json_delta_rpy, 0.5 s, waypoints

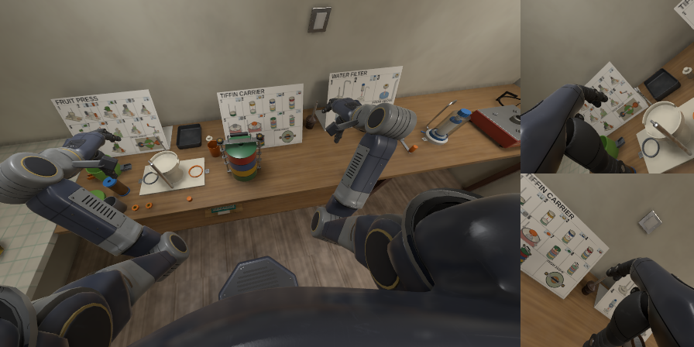R 502 -348 333, 32 -11 -94, 95 2 32, 96, tips 15 -12 123, 23 104 125, 7 106 126, -10 40 66, -22 39 60. L 505 348 333, 33 10 -94, -95 2 -33, 96, tips 15 12 123, 24 -106 124, 6 -106 125, -10 -40 66, -21 -39 60. Base. Camera 101 -14 744, 52 -11 -84, -21 -98 0

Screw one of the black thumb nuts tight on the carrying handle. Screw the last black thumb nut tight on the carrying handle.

{"right": {"position": {"x": 0.0, "y": -0.8, "z": -0.6}, "thumb": {"thumb_x": 0.0, "thumb_y": 0.3, "thumb_z": 0.5}, "index": {"index_x": 0.1, "index_y": 1.5, "index_z": -0.5}, "middle": {"middle_x": -0.1, "middle_y": -0.1, "middle_z": 0.3}, "ring": {"ring_x": 0.0, "ring_y": 0.0, "ring_z": -0.6}, "little": {"little_x": -0.2, "little_y": 0.3, "little_z": -0.7}}, "left": {"position": {"x": -1.5, "y": 2.2, "z": -0.2}, "rotation": {"roll": 0.0, "pitch": 0.1, "yaw": 0.1}, "thumb": {"thumb_x": -0.5, "thumb_y": 0.7, "thumb_z": -0.1}, "index": {"index_x": -0.1, "index_y": -0.1, "index_z": 0.4}, "middle": {"middle_x": -0.1, "middle_y": 0.7, "middle_z": -0.2}, "ring": {"ring_x": 0.0, "ring_y": 0.0, "ring_z": 0.2}, "little": {"little_x": -0.5, "little_y": -0.1, "little_z": -0.9}}, "base": {"forward": 0.1, "left": -0.2, "turn_left": 0.0}}
